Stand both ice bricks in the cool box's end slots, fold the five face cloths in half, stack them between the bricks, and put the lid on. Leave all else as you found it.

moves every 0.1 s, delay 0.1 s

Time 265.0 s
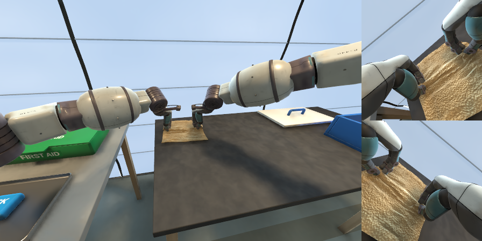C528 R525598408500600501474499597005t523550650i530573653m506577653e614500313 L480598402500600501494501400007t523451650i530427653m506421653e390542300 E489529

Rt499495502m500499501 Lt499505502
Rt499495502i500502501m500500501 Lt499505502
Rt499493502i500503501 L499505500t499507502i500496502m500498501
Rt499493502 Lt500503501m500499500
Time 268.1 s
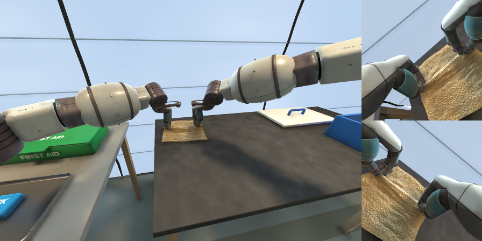C529 R525593407500600500474500597000t521556650i529567653m506569653e614498311 L480593402500600500494500400000t523447651i530427654m506429653e390540300 E489529

R500484500 L500485501
R500483500 L500483500e501488500
R500482500 L500482500
R500481500 L500480500
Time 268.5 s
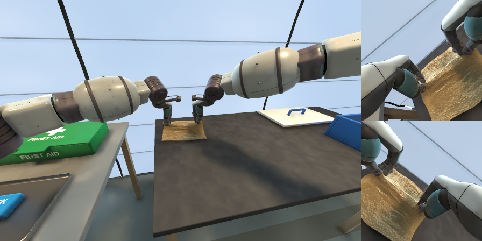C529 R525586407500600500474500597000t521556650i529567653m506569653e615494309 L481586402500600500494500400000t523447651i530427654m506429653e391535299 E489529

R500480501 L500480500
R500479501 L500479500
R500477500 L500478501
R500476500 L500476501e501488499
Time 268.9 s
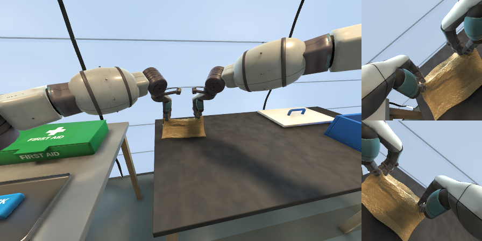C529 R525579407500600500474500597000t521556650i529567653m506569653e615492308 L481579402500600500494500400000t523447651i530427654m506429653e391533299 E489529

R500476500 L500476500e502485499
R500476500 L500476500
R499476500 L500476501
R500480500 L500479500
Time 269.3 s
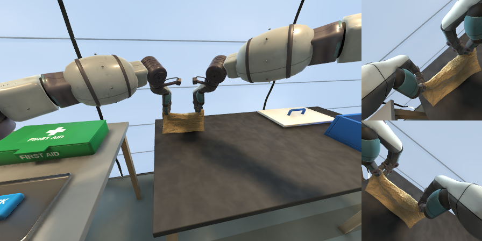C529 R525568407500600500474500596000t521556650i529567653m506569653e615488305 L481568402500600500494500400000t523447651i530427654m506429653e392527299 E489529

R500483501 L500482500
R500489501 L500489500
hold
hold
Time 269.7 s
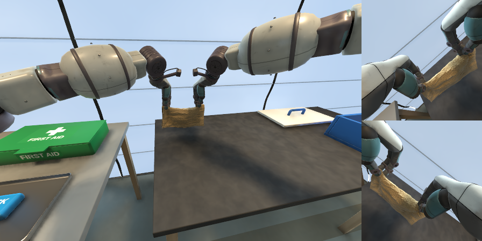C529 R525562407500600500474500596000t521556650i529567653m506569653e615487304 L481562402500600500494500400000t523447651i530427654m506429653e393525299 E489529

hold
hold
hold
hold
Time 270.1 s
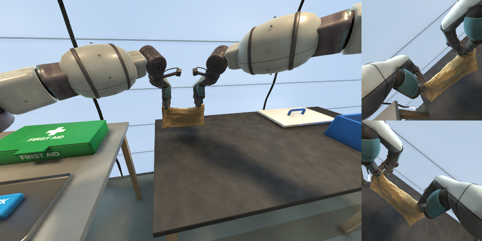C529 R525562407500600500474500596000t521556650i529567653m506569653e615487304 L481562402500600500494500400000t523447651i530427654m506429653e393525299 E489529

hold
hold
hold
L500499500
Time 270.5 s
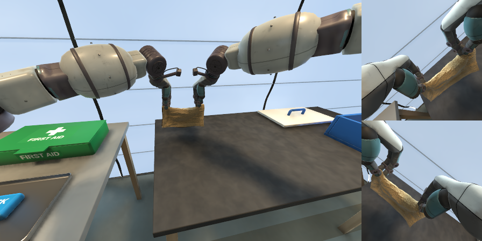C529 R525562407500600500474500596000t521556650i529567653m506569653e615487304 L481562402500600500494500400000t523447651i530427654m506429653e393525299 E489529

hold
hold
hold
hold
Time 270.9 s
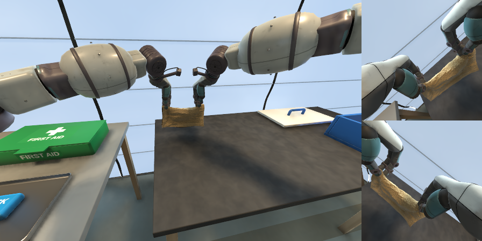C529 R525562407500600500474500596000t521556650i529567653m506569653e615487304 L481562402500600500494500400000t523447651i530427654m506429653e393525299 E489529

R502498495 L502499495
R504496489 L505496489
R507493481e515500489 L508493480500499500500e495492495
R509491476500499500500 L509490475e493491494
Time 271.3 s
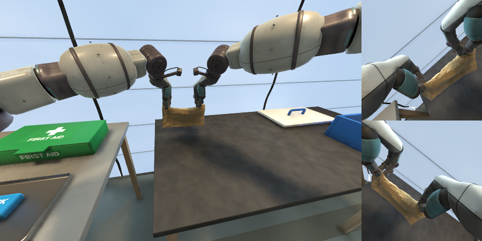C529 R526561404500600500474500596000t521556650i529567653m506569653e618486302 L482561399500600500494500400000t523447651i530427654m506429653e392523298 E489529

R510490474 L510490473500499500500e493492494
R509491474 L511491473e495491495
R509490475 L510490474
R510492475499499500500 L510491473499499500500
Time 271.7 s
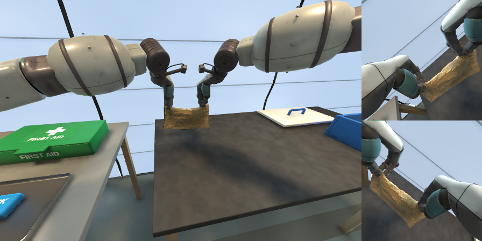C529 R529557394500600501473499596000t521556650i529567653m506569653e626486295 L486557388500600501496501400000t523447651i530427654m506429653e389520296 E489529

R509491475 L510491473
R510491475499499500500 L511491473499499500500
R510491474 L510491473e498490496
R509491475500499500500 L510490473500499500500e499488496
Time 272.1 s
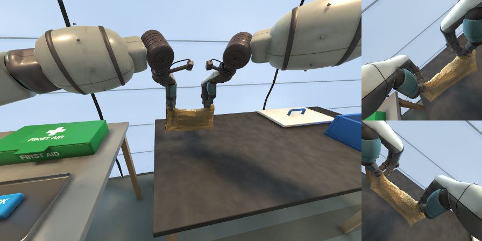C529 R533553384500600500471500596000t521556650i529567653m506569653e634486288 L490553377500600500497500400000t523447651i530427654m505429653e388517295 E489529

R509491474 L510490474500499500500e500490497
R509491475499498499500 L511491474499499500500e502490498
R510491475 L511491474499499500500
R509491475499499500500 L510490473
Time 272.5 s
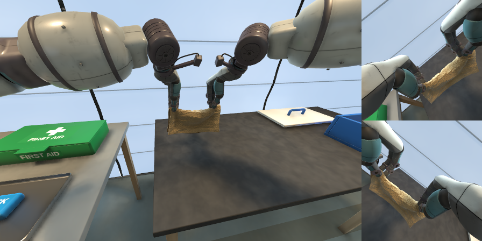C529 R537549373500600500470500595000t521556650i529567653m506569653e640487280 L494549366500600500499500400000t523447651i530427654m505429653e388512293 E489529

R509491474 L510490473500499500500
R509490474500499500500 L510490473
R510490475 L511491473499499500500
R510491475499499500500 L510491474e504487498
